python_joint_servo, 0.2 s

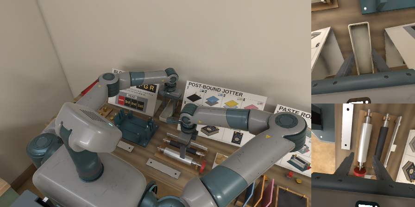R joints 110 35 -113 128 -85 71 -1, 467 -144 110, 0 0 -100, 100 0 0, 60. L joints 88 11 -97 58 -88 83 -132, 753 71 46, 0 0 -100, -2 100 0, 55. Torso joints 670. Base. Camera -123 -306 992, 64 35 -68, 46 -89 -2
right.servo_j([1.912, 0.612, -1.976, 2.234, -1.477, 1.246, -0.021])
right.gripper.move(0.060)
left.servo_j([1.538, 0.200, -1.685, 1.016, -1.537, 1.452, -2.301])
left.gripper.move(0.055)
torso.move(0.670)
base.move(0.000, 0.000, 0.000)

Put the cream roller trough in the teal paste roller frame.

right.servo_j([1.897, 0.537, -1.973, 2.215, -1.486, 1.225, 0.035])
left.servo_j([1.628, 0.206, -1.652, 1.033, -1.487, 1.543, -2.294])
left.gripper.move(0.045)
